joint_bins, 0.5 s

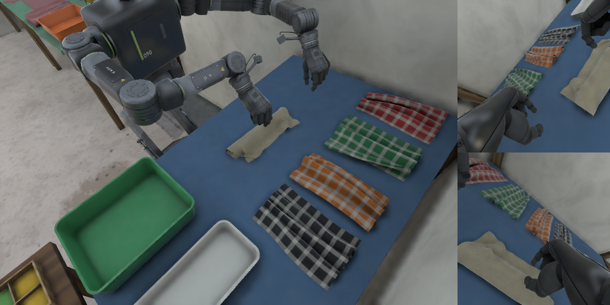R joints 87 6 -94 88 47 -84 90, 520 66 88, 0 0 -100, 100 -7 0, 14, tips 15 26 124, 15 67 125, 6 43 74, -10 40 66, -21 39 60. L joints 67 57 -60 89 75 -60 1, 567 310 105, -1 0 -100, -89 45 1, 14, tips 15 -26 124, 15 -67 126, 6 -43 74, -10 -41 66, -22 -39 59. Torso joints 272. Base. Camera 918 -437 740, -48 39 -79, 74 66 -12

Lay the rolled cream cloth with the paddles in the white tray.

128 125 128 127 128 124 132 37 128 128 128 128 128 128 128 128 128 128 128 128 128 128 128 131 133 122 130 129 132 132 37 128 128 128 128 128 128 128 128 128 128 128 128 128 128 128 128 128 128 128
